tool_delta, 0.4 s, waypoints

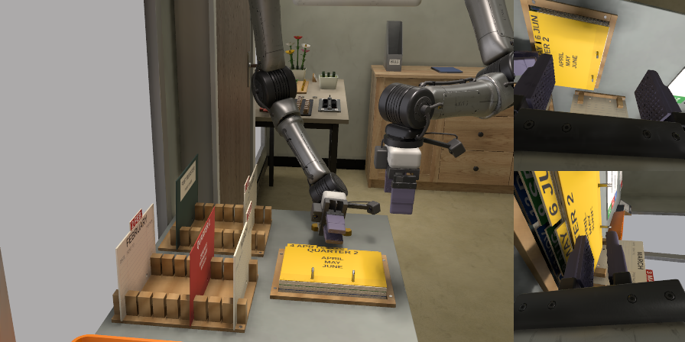R 175 526 1108, -3 21 -98, 11 -97 -21, 18. L 265 377 956, 0 100 0, -12 0 -99, 94. Camera 593, 0 32 95, 100 0 0

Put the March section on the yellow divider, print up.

R478532590515531460495 L500500500
